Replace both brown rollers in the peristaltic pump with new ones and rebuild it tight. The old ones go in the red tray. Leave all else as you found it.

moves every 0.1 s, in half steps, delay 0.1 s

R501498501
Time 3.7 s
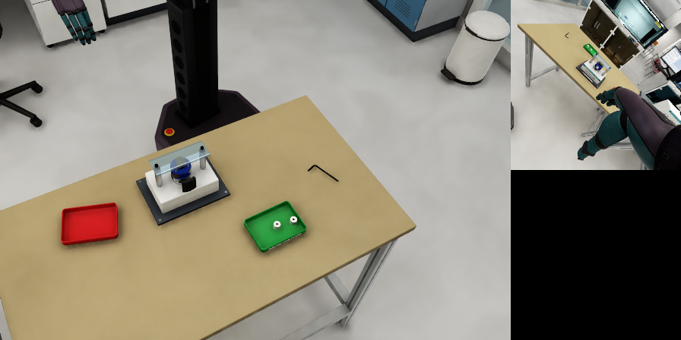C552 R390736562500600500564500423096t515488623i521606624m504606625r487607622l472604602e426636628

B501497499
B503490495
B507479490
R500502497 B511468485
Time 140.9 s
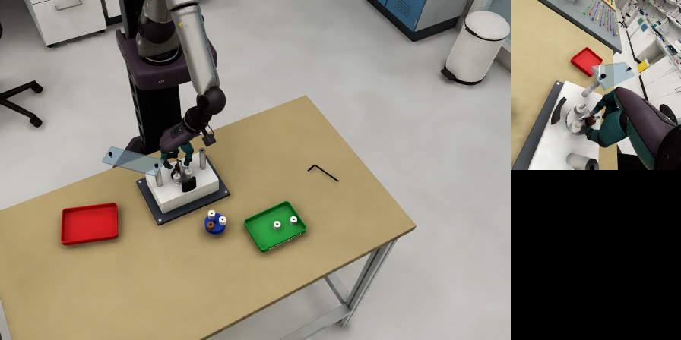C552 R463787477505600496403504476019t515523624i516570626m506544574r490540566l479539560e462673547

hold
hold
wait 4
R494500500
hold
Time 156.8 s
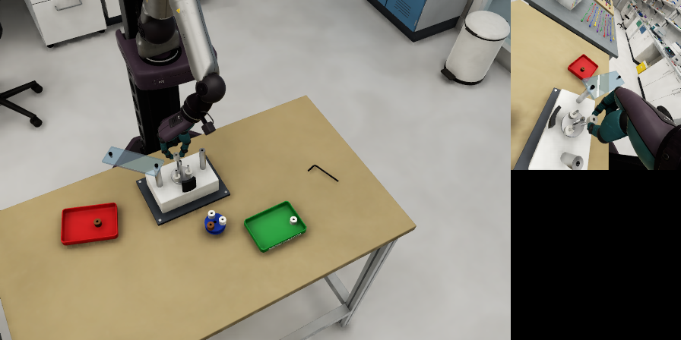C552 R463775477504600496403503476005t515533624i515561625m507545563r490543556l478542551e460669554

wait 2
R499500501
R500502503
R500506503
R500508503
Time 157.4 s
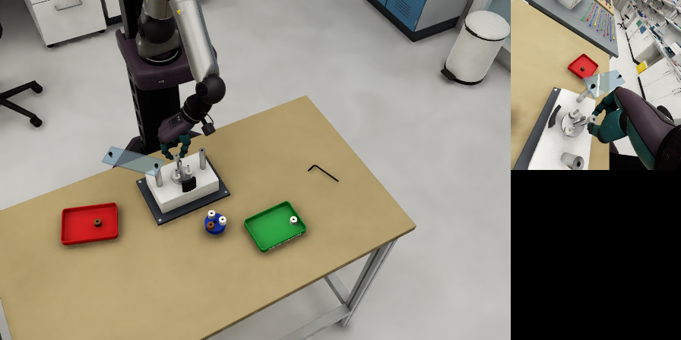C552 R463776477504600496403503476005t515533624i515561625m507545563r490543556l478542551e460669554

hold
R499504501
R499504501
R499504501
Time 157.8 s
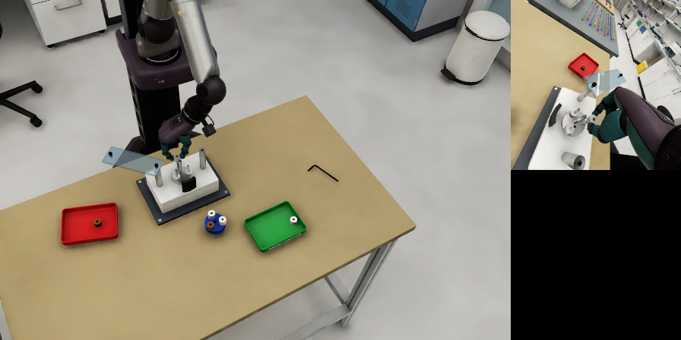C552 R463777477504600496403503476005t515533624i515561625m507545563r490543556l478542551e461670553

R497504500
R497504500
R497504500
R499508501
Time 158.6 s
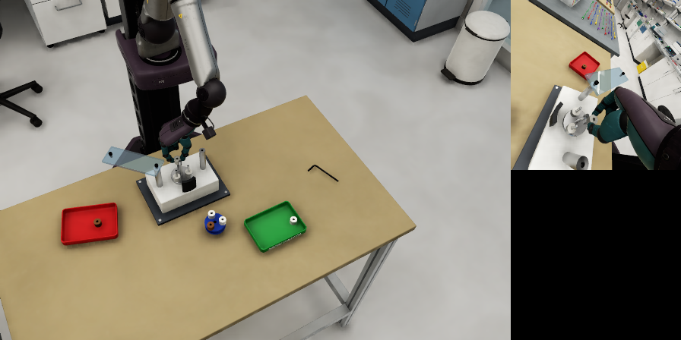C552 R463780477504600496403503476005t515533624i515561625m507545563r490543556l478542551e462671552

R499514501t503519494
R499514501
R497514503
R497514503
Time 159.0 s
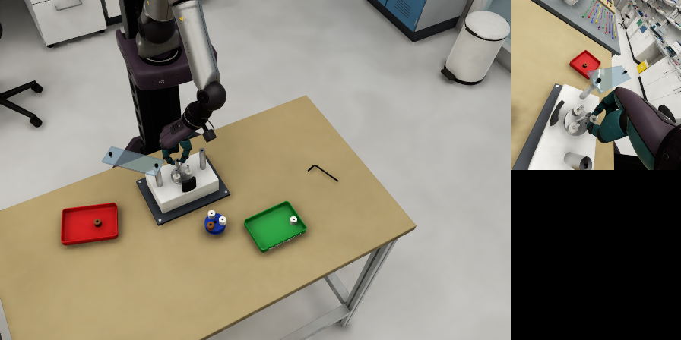C552 R463782477504600496403503476005t516533624i515561625m507545563r490543556l478542551e463671551

R497514503
R497514500
R497514500
R499514501
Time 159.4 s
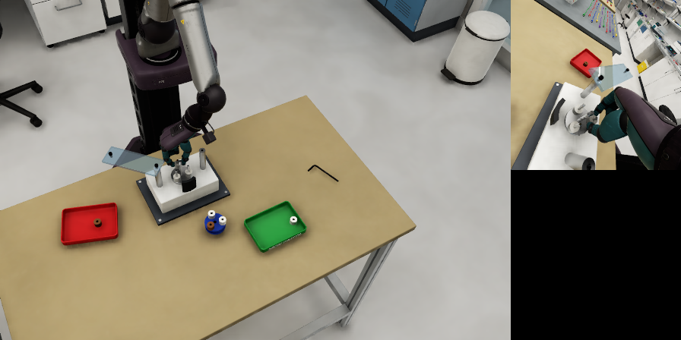C552 R463784477504600496403503476005t517533624i515561625m507545563r490543556l478542551e463672549

R499514501
R499514501t500519493
R499512501
hold
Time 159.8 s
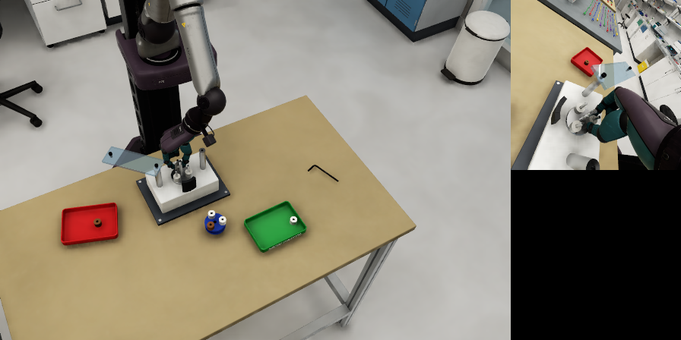C552 R463787477504600496403503476005t516533624i515561625m507545563r490543556l478542551e464673548

Ri504480492
hold
hold
hold
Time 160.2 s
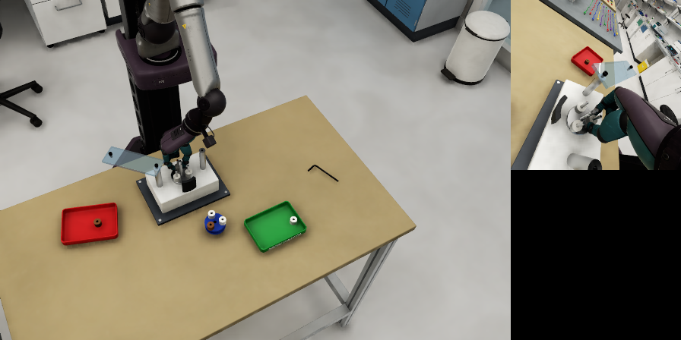C552 R463787477504600496403503476005t516533624i517561626m507545563r490543556l478542551e465673548

hold
R500502500
hold
hold
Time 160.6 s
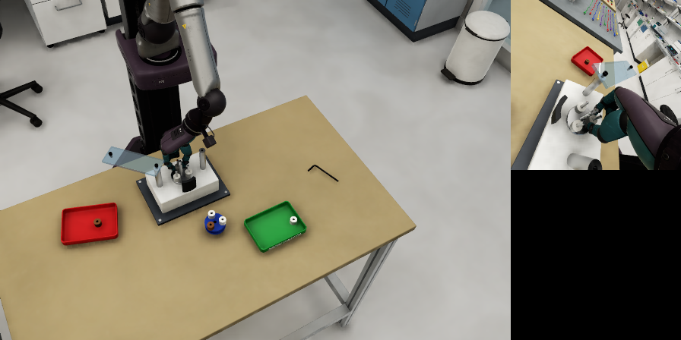C552 R463788477504600496403503476005t515533624i518560625m507545563r490543556l478542551e465673548

Rt503519494
R499500501
hold
hold
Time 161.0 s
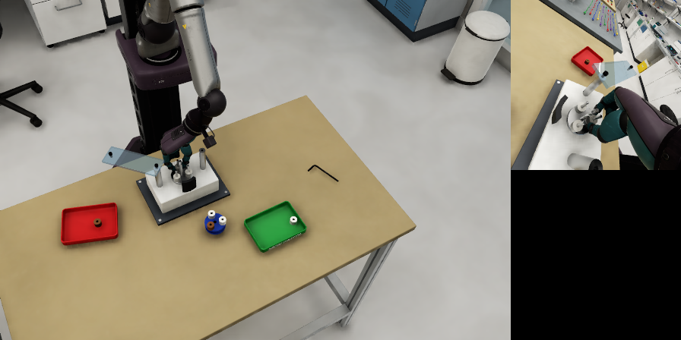C552 R463788477504600496403503476005t515533624i518560625m507545563r490543556l478542551e465673548

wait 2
Rt504519493
hold
Rt503517494i501482493
Rt501508498i500492497
Rt499500500i501500500
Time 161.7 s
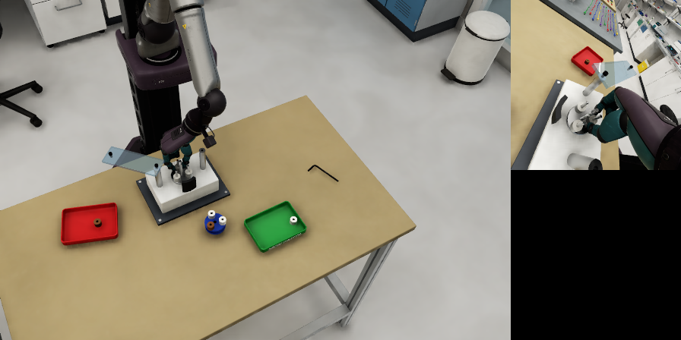C552 R463788477504600496403503476006t516532624i516561625m507545563r490543556l478542551e465673548

Rt499497500i501502500
Rt500496500i501504500
Rt500491500i499508500m500499504r500499502l500499501
Rt500493500i498508500m500500506r500498506l501498505
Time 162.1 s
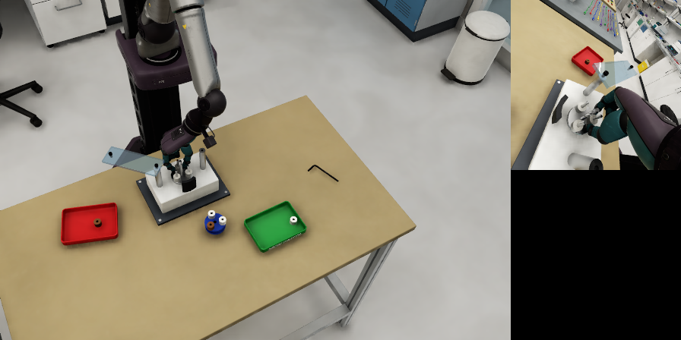C552 R463788477504600496403503476016t515525624i517568626m507544566r490542557l478541552e465673548

Rt500496500i498504500m500500506r500499504l500499504
Rm500500506r500497504l500499503
Rm500499505r500498504l500500502
Rm500500502
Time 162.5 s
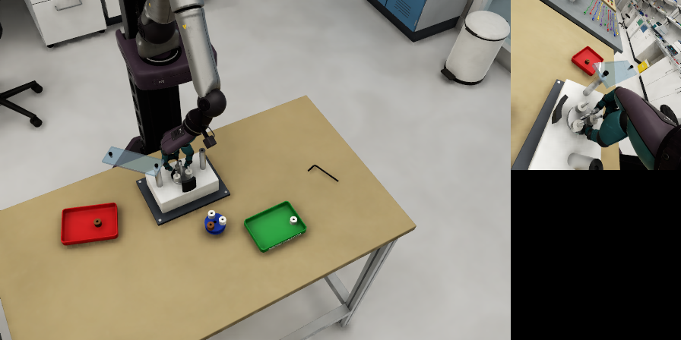C552 R463788477504600496403503476019t515523624i516570626m507544572r490540562l478540556e465673548

Rm500500502l501500502
Rr500500502
Rl500500502
Rr500501501
R499490501r500501501l500500501
R499466501
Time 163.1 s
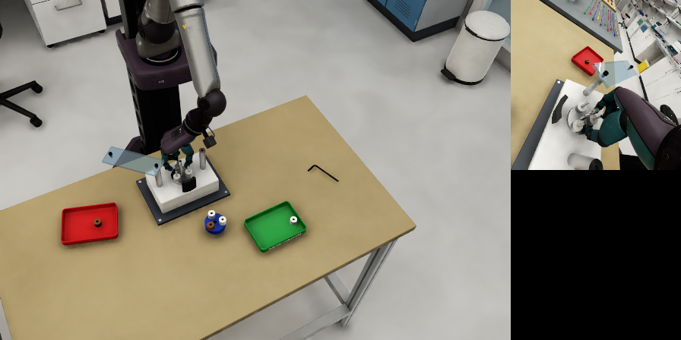C552 R463788477504600496403503476019t515523624i516570626m507544574r490540566l478540559e465673548

R499436501
R499404501l501499501
R499388501499498499500t500492500i500508500
R499396499500490500500t500482500i500518500
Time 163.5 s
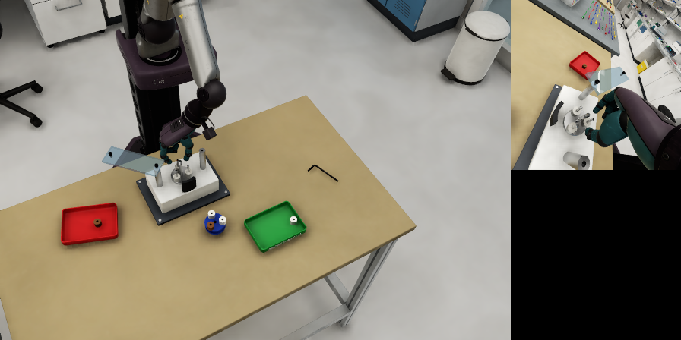C552 R463772477505600495403503475026t515518625i516575626m507544574r490540566l479539560e460669555

R506418491500476500500
R520450469500454500500
R537472446500430500500
R549488428499402501500
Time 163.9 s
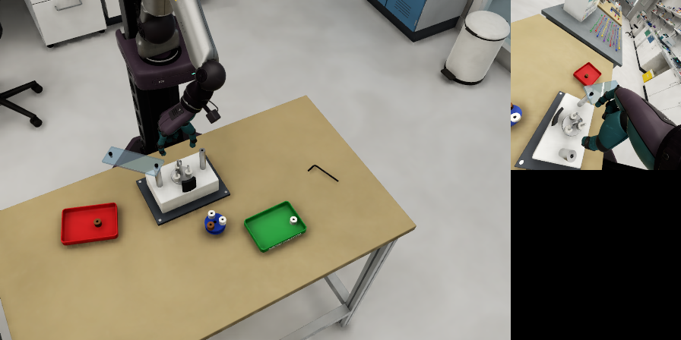C552 R466765473505600497410504456046t515505624i516588626m507544574r490540566l479539560e457667559

R558494419497382500500
R558498419497370500500
R555498422496368499500
R549502428496372499500e440510452
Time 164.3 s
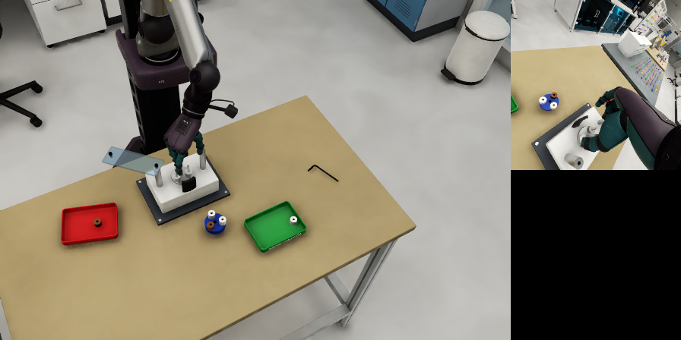C552 R476764461506600502458504409046t515505624i516588626m507544574r490540566l479539560e453667557

R546504431494380497500e421520432
R544510433494384497500e395536410
R544516433494384497500
R544526433496382496500
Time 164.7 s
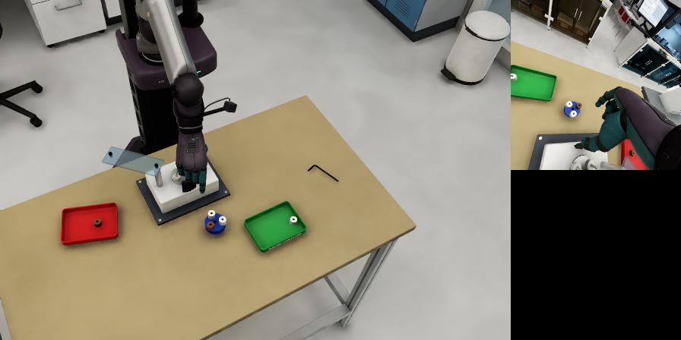C552 R484767450504600505523504403046t515505624i516588626m507544574r490540566l479539560e439671544

R539542438496382493500
R534558446497386492500
R523578460497398492500
R514590474499418493500
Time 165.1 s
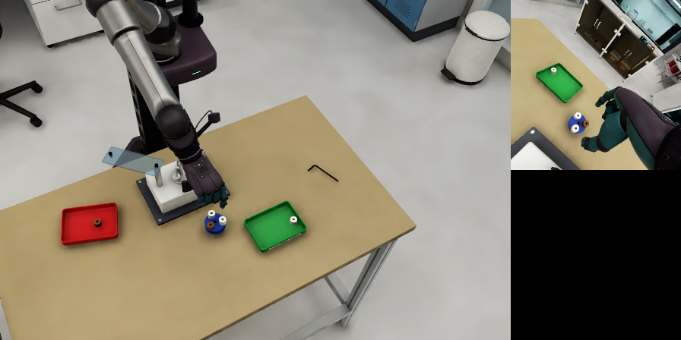C552 R490775441502600506576503435046t515505624i516588626m507544574r490540566l479539560e419692522

R506590489500448494500
R503574497
R501546501
hold
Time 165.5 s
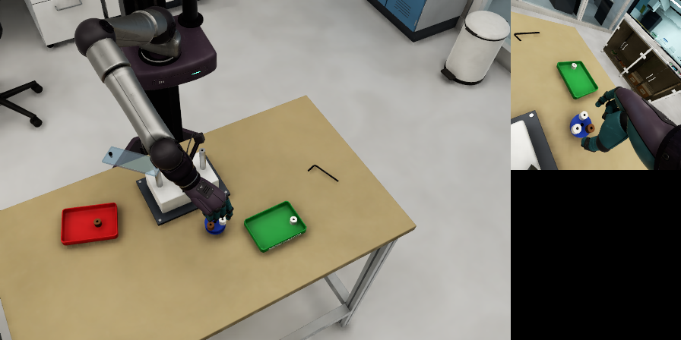C552 R491788439503600507589501454046t515505624i516588626m507544574r490540566l479539560e415706513

hold
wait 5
R500496503
hold
hold
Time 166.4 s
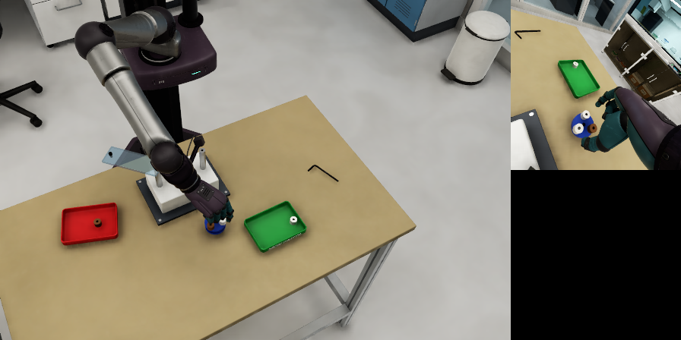C552 R491789439503600507589500454046t515505624i516588626m507544574r490540566l479539560e415707513

R500498503
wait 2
R500516503
R499536501
R499554501
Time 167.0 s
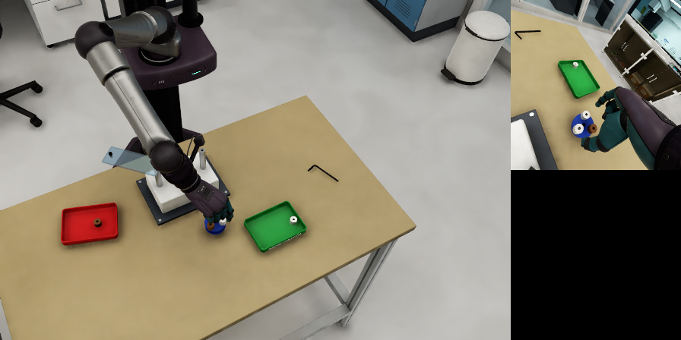C552 R491790439503600507589500454046t515505624i516588626m507544574r490540566l479539560e415708512

R499560501
R499552501
R500540503
R500524503497502500500
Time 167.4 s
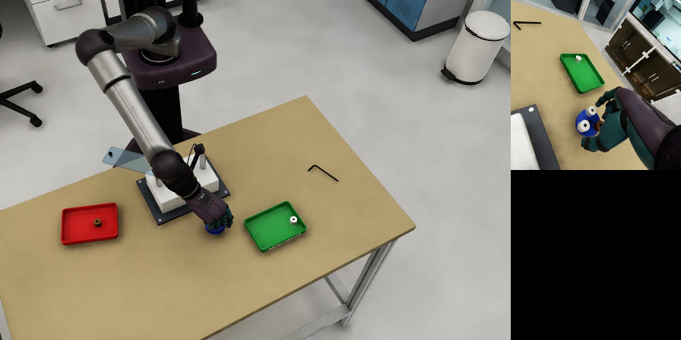C552 R491799439503600507589501454046t515505624i516588626m507544574r490540566l479539560e414712510

hold
hold
R499500501500500500500
hold
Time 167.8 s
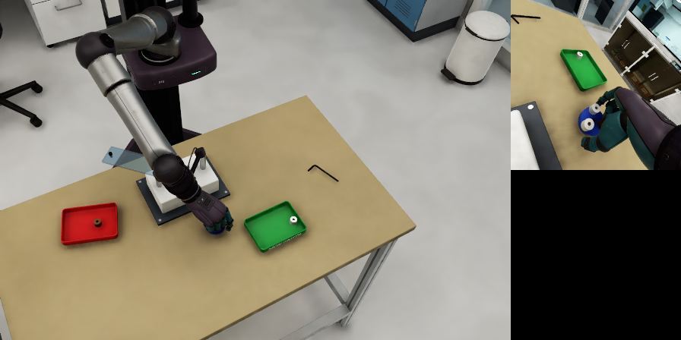C552 R491801439503600506588500453046t515505624i516588626m507544574r490540566l479539560e414712510

hold
hold
Rt500505500i500495500
hold
Rt500505500
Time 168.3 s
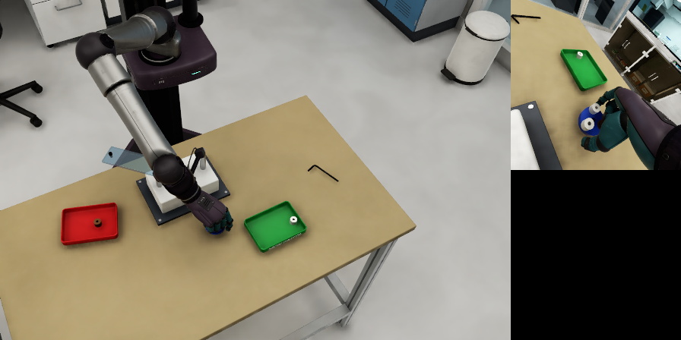C552 R491801439503600506589500454041t515508624i516584626m507544574r490540566l479539560e414713510

Rt500504500i500495500
Rt500504500
Rt500504500i500495500
Rt500503500
Rt500510499i500489499m500500497r500500497l500500498
Rt501517498i501483497l501500497
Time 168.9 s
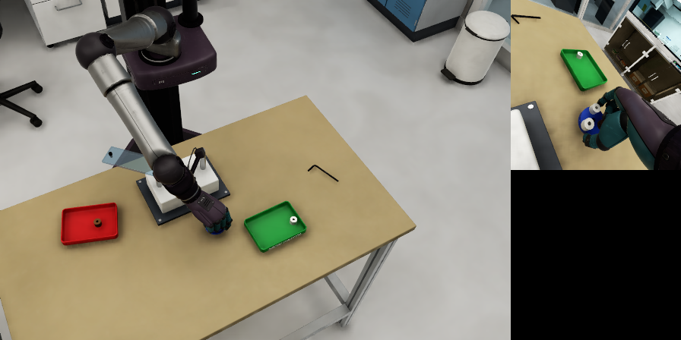C552 R491801439503600506589500454035t515512624i515580626m507544573r490540565l479539559e414713510

Rt501518498i501482497m500500497r500500497
R500492503t501520497i502480497m500500497r500500497l501501497
R500480503m500500497r500500497e497496503
R501462501m500500497r500500497l500500498e496488507
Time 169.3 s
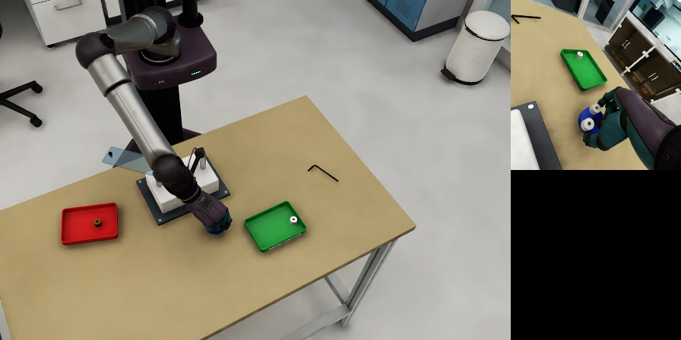C552 R491800439503600506589500454034t515513624i515579625m507544569r490540561l479540555e414712510

R500444500m500500497r500500497l500500498
R500422500
R499404501m500500497r500501497l500501498
R499394504
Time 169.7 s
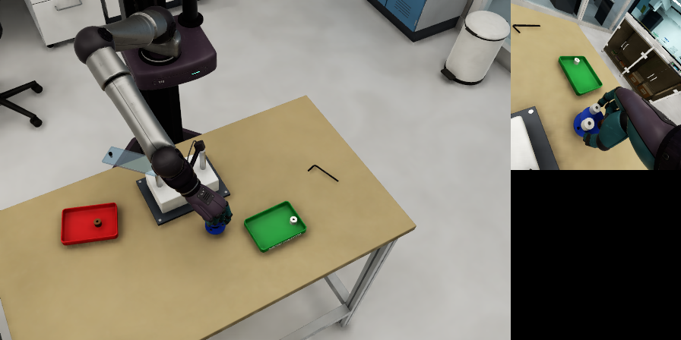C552 R491790439503600506589500454034t515513624i515579625m507544566r490540558l479540553e414707512

R497394508m500500497l500501498
R492404514
R486416523m500501499r499501499l500501499
R476428533
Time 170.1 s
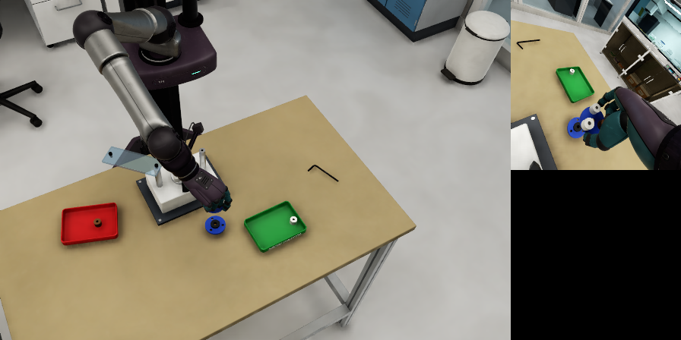C552 R489773441503600506589500454034t515513624i515579625m507544563r490542556l478541551e414699518

R469440543
R461452554r500502499
R452464565
R444476577
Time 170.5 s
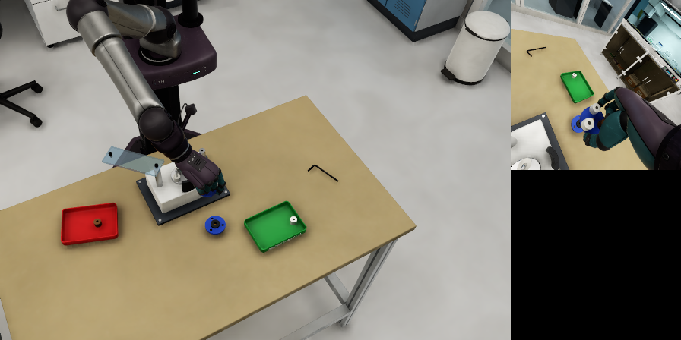C552 R484766448503600506589500453034t515513624i515579625m507545563r490543556l478542551e409692526

R435486588e442466578
R431494595e442468584
R430498594
R438500585501498501500
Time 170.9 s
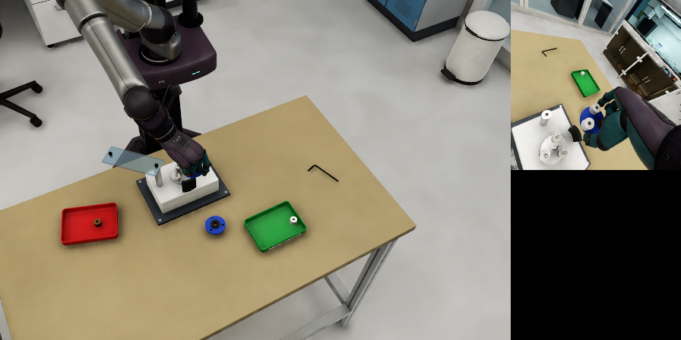C552 R473764462503600506588500453034t515513624i515579625m507545563r490543556l478542551e399686540

R449502571
R465512550
R477524531
R489536517
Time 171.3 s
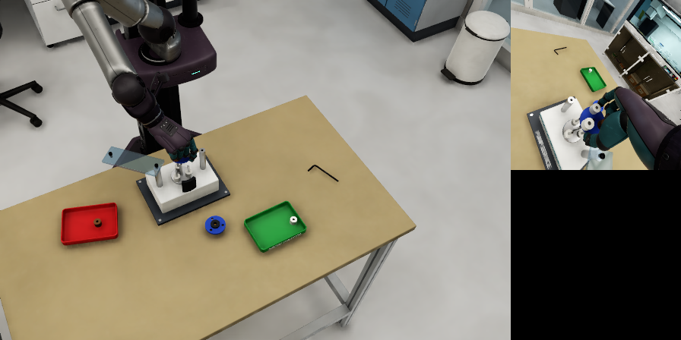C552 R466766472503600506589500454034t515513624i515579625m507545563r490543556l478542551e395684548

R496542507
R499536504
hold
hold
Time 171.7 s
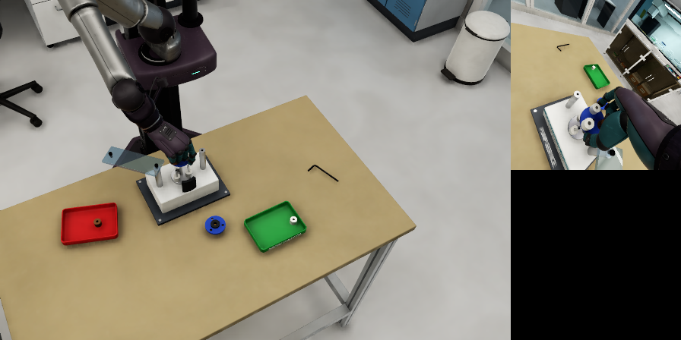C552 R466772472502600507589501454034t515513624i515579625m507545563r490543556l478542551e394686546

hold
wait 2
R501502501499496499500
R501504501497494500500
R500504503
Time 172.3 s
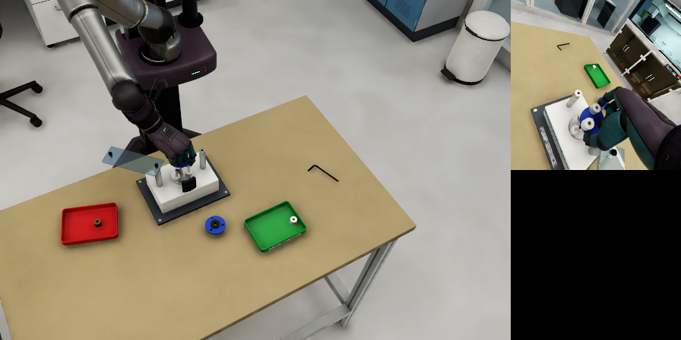C552 R466772472503600506589500455034t515513624i515579625m507545563r490543556l478542551e393687546

R500504503
hold
R499502501
R499502501
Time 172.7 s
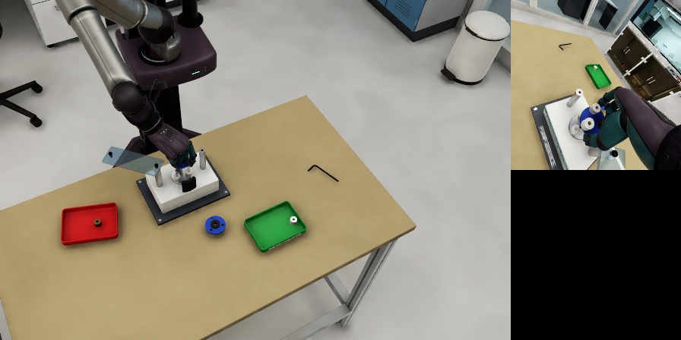C552 R466773472502600505590500456034t515513624i515579625m507545563r490543556l478542551e393687546

R500502503
R500502503
R500502503
R500502503
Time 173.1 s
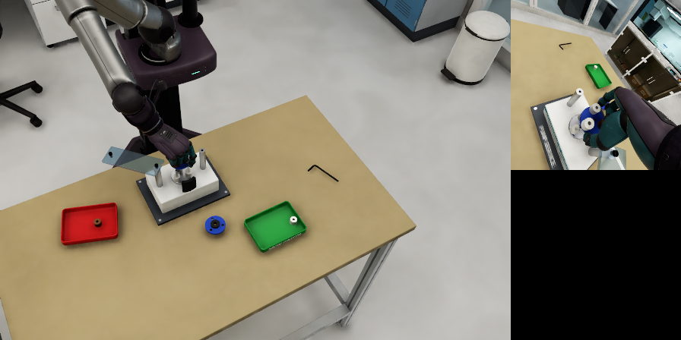C552 R466774472502600505590500456034t515513624i515579625m507545563r490543556l478542551e393687545

R500504503
R500506503
R500510503
R500512503
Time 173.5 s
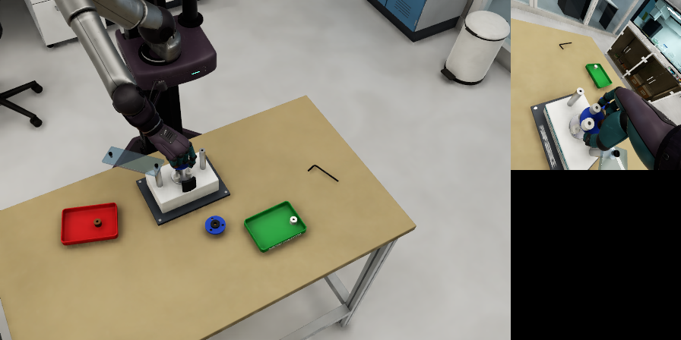C552 R466775472502600505590500457034t515513624i515579625m507545563r490543556l478542551e393687545

R500512503
R500508503
R501506501
hold
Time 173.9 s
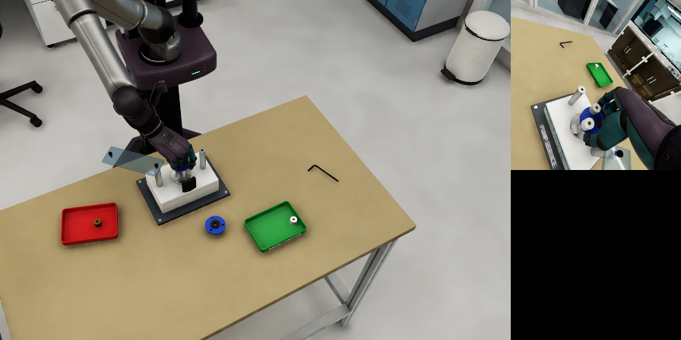C552 R466777472502600506590500457034t515513624i515579625m507545563r490543556l478542551e393688544

R500502503
R499502501
R500502503
R500502503
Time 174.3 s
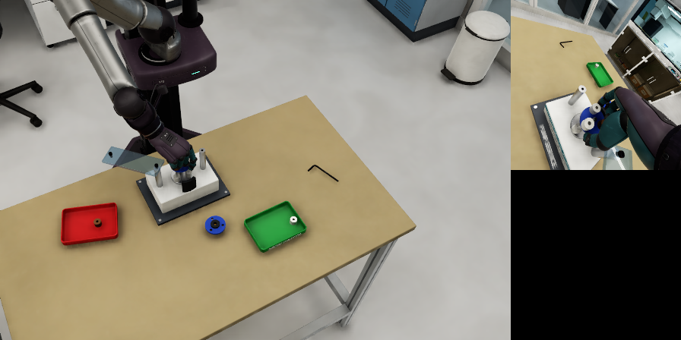C552 R466778472502600506590500456034t515513624i515579625m507545563r490543556l478542551e393688544

R500502503
R500504503
hold
R500504503
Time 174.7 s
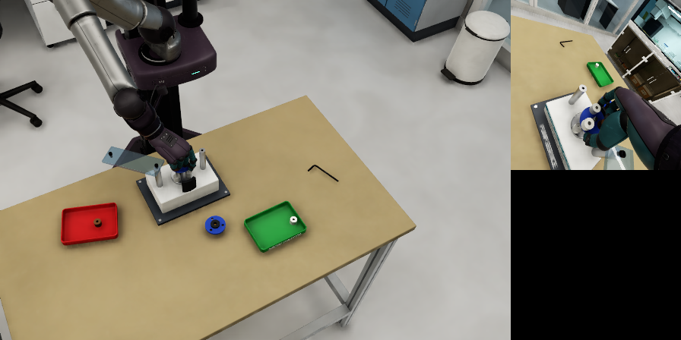C552 R466778472502600506590500457034t515513624i515579625m507545563r490543556l478542551e392689543

hold
R500502503
R500502500t500519497
R500502500
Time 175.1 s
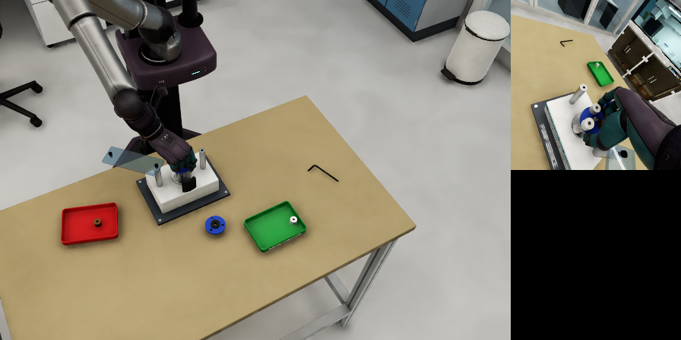C552 R466779472502600506590500457034t515513624i515579625m507545563r490543556l478542551e392689543

R500502500
R500502503
R500502503
R500504503
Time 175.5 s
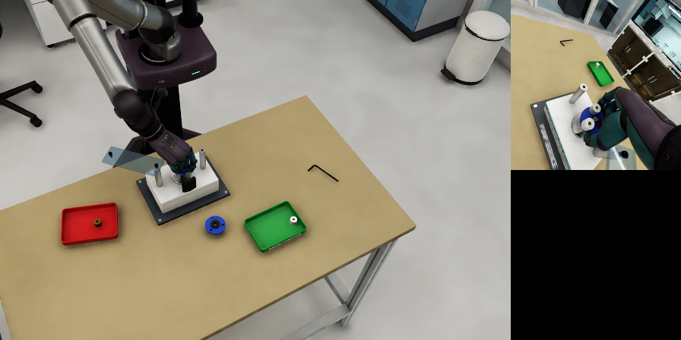C552 R466779472502600505590500457034t514513624i515579625m507545563r490543556l478542551e392689543

hold
R500502503
R499502501
R499502501
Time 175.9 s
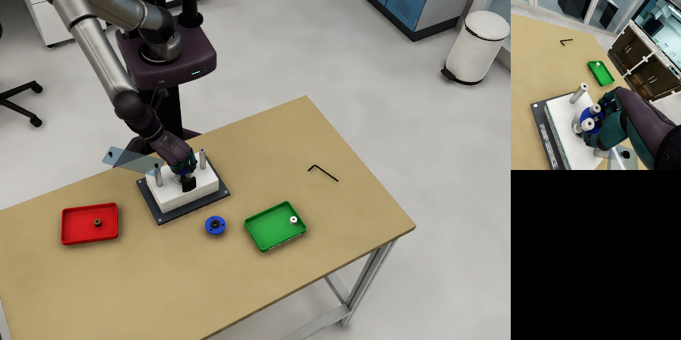C552 R466780472502600505590500457034t514513624i515579625m507545563r490543556l478542551e392690543

R499502501
R500502503
R500504503
R500506503
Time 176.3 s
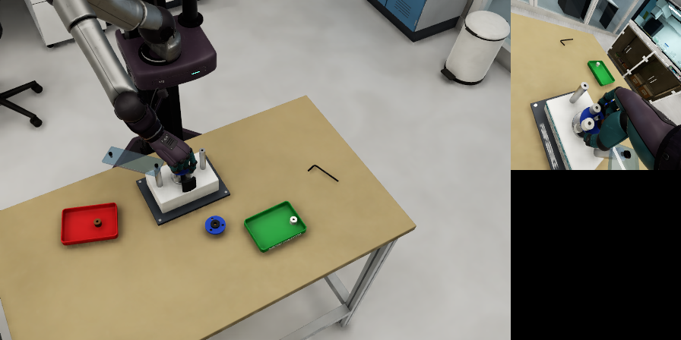C552 R466781472502600505590500457034t514513624i515579625m507545563r490543556l478542551e392690542

R500510503
R500512503
R500514503
R500514503
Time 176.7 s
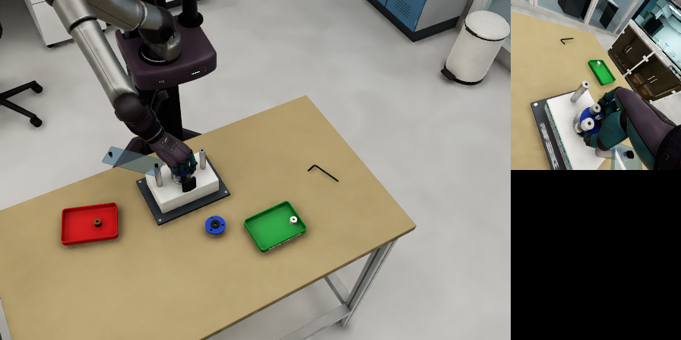C552 R466783472502600506590500457034t514513624i515579625m507545563r490543556l478542551e392691541

R500512503
R501510501
R500510503
hold
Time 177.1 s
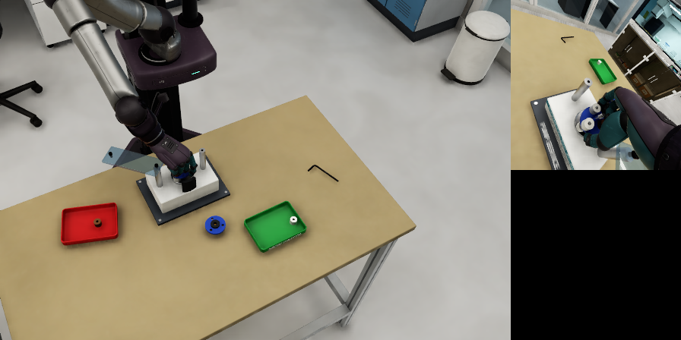C552 R466785472502600505590500457034t514513624i515579625m507545563r490543556l478542551e392692540

Rt502520497
hold
hold
Rt501510499i501490499
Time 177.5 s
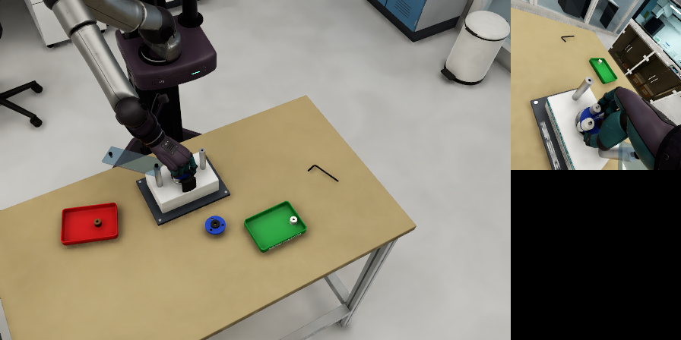C552 R466786472502600505590500457037t514511624i515581626m507545563r490543556l478542551e392692540

Rt499500500i500499500
Rt500498500i500502500
Rt500496500i500504500
Rt500494500i500506500m500499503r500499502l500499501
Rt501496500m500499506r500496504l501497503
Rm500500506r500499505l501498505
Rm500500506r500499503
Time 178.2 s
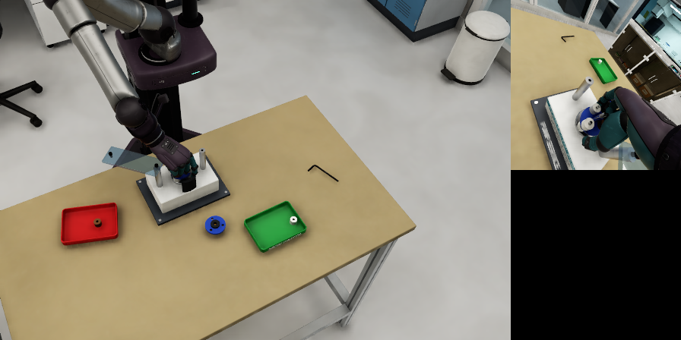C552 R466786472502600506590500457044t515506624i515587626m507544568r490541560l479539554e392692540

Rm500500505r500501504l500500502
Rt500501500l500500503
Rr500501503
Rm499500501r500500502
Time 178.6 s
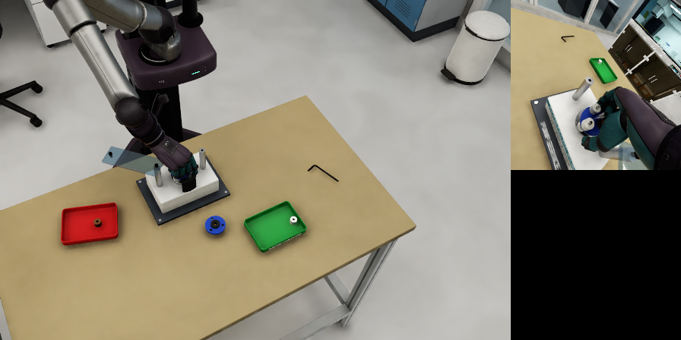C552 R466786472502600505590500457044t515507624i515587626m506544574r490541564l478539558e392692540

Rl500500502
Rm500500501r500499501
R500496500r500499501
R501478501l501500500
R501452501
R500422503
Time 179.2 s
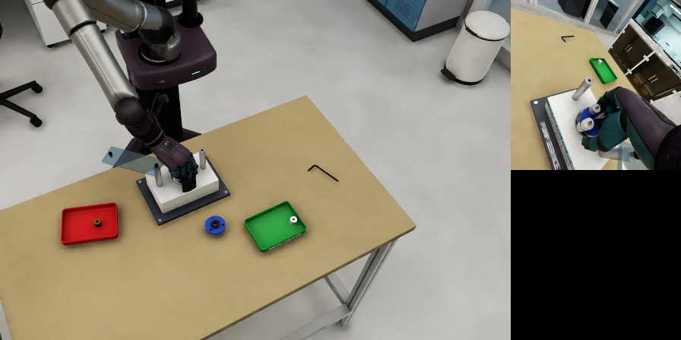C552 R466784472502600506590500457044t515507624i515587626m506544574r490540566l479539560e392691541

R499402501500502500500t500506500i500495500
R499400501494512503500t500512500i500488500
R499412499489524506500t500511500i500488500
R493442490482544513500t500510500i500489500
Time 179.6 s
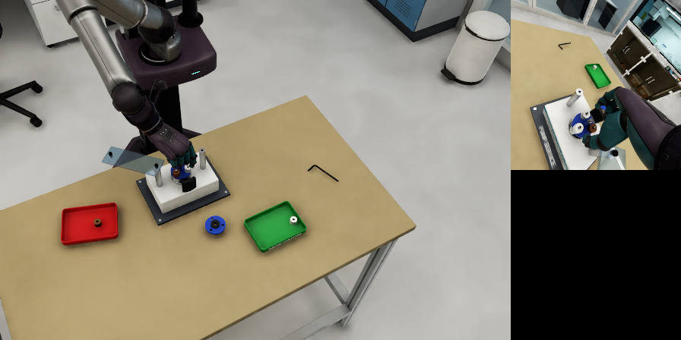C552 R466770472502600504589500454031t515515624i515578626m506544574r490540566l479539560e396682550

R489472480476556518500t500503500i500494500
R489506480477552517500t500502500
R491532486482538513500t500503500
R494560494490522507500t500504499i500494499m500500499
